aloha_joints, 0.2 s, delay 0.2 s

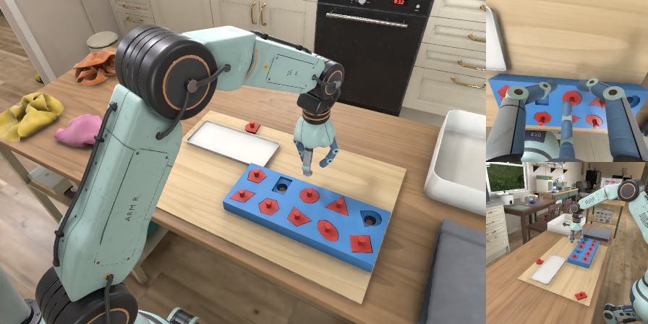R joints 18 24 88 3 58 95, 495 -163 902, 0 -1 -100, -42 -91 1, 36, tips 0 -26 146, 23 13 147, -23 13 147. Torso joints 172. Base. Camera -78 -353 1526, 57 40 -71, 50 -86 -8
[0.312, 0.420, 1.528, 0.059, 1.008, 1.664, 0.25, 0.000, -0.026, 0.146, 0.023, 0.013, 0.147, -0.023, 0.013, 0.147, 0.172, 0.000, 0.000, 0.000]

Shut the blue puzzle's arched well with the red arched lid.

[0.147, 0.495, 1.405, 0.029, 1.051, 1.746, 0.26, 0.000, -0.026, 0.146, 0.023, 0.013, 0.147, -0.023, 0.013, 0.147, 0.172, 0.000, 0.000, 0.000]
